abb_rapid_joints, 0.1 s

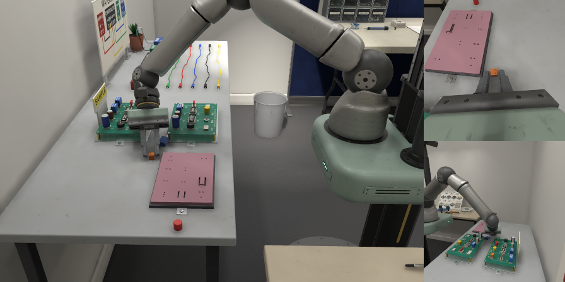R joints 23 57 17 84 30 63 -131, 598 32 16, -13 69 -71, 98 18 0, 22. Torso joints 447. Base. Camera 409 906 559, 2 -87 -50, -100 -2 0
MoveAbsJ [23.1,56.9,17.3,83.7,30.3,62.8,-130.8], vmax, fine, tool0;
g_MoveTo 22.3;
Set_torso [447.3];
Set_base [0.0,0.0,0.0];

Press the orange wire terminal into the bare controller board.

g_MoveTo 0.0;
Set_base [0.1,0.0,0.0];
